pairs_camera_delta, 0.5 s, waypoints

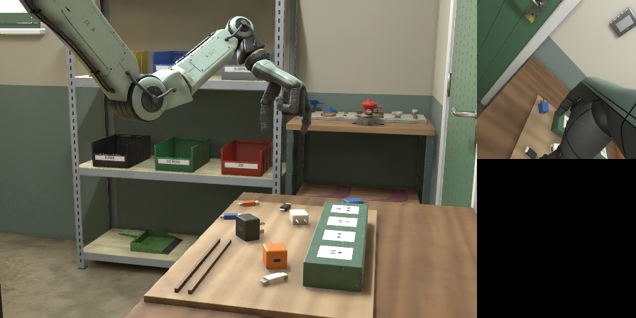R 117 -81 1409, -2 100 0, 93 2 -36, 54, tips 20 4 149, 19 101 150, 8 53 90, -13 49 80. Base. Camera 1201, 1 -98 -20

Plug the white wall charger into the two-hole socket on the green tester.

position x=+15 y=+97 z=-85 rotation rx=-16.3 ry=-17.8 rz=+1.0 grip=-24 thumb thumb_x=+0 thumb_y=+16 thumb_z=+0 index index_x=+0 index_y=-13 index_z=+0 middle middle_x=+0 middle_y=+0 middle_z=+0 ring ring_x=+0 ring_y=+0 ring_z=+0 | base forward=+0 left=+0 turn_left=+0.0
